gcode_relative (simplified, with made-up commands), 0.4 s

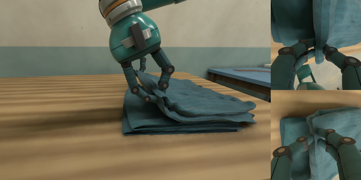R 524 -261 109, -15 -39 -91, -30 -86 42, 3, tips 0 -12 147, 12 8 148, -12 8 148. L 323 -179 105, -14 -38 -92, -31 -86 40, 4, tips 0 16 147, 12 -5 148, -12 -5 147. Base. Head -30 24. Camera 180 -46 198, 79 -46 -41, -50 -87 0

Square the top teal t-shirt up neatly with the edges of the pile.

T1 G91 G1 X-2.7 Y-6.4 Z22.1 A3.3 B-0.9 C0.0 S0.0
T2 G91 G1 X-0.8 Y-5.4 Z23.0 A3.0 B-1.5 C-0.1 S0.0
